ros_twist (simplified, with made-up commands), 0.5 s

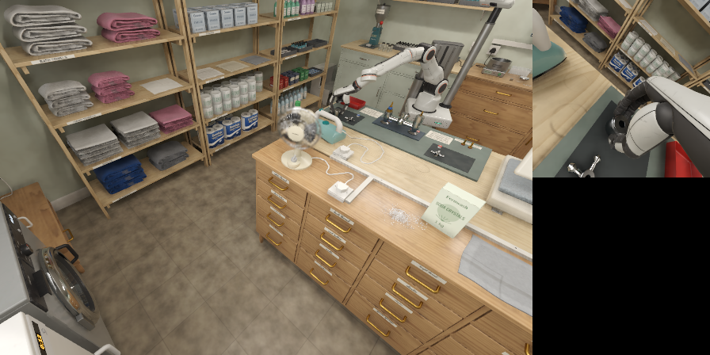R 542 -587 907, 0 0 -100, -22 -98 0, 39, tips 21 35 176, 33 95 178, 9 96 178, -14 60 79, -31 60 72. Base. Camera 2167 -426 1662, -69 -29 -66, -40 91 2

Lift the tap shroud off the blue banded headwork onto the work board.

twist: {linear: {x: 0.001, y: -0.001, z: -0.001}, angular: {x: 0.00, y: 0.00, z: 0.00}}
gripper: {position: 0.025}
thumb: {thumb_x: 0.000, thumb_y: -0.014, thumb_z: 0.002}
index: {index_x: 0.001, index_y: 0.006, index_z: 0.000}
middle: {middle_x: 0.001, middle_y: 0.006, middle_z: 0.001}
ring: {ring_x: 0.000, ring_y: 0.000, ring_z: 0.000}
little: {little_x: 0.000, little_y: 0.000, little_z: 0.000}
cmd_vel: {linear: {x: 0.000, y: 0.000}, angular: {z: 0.000}}
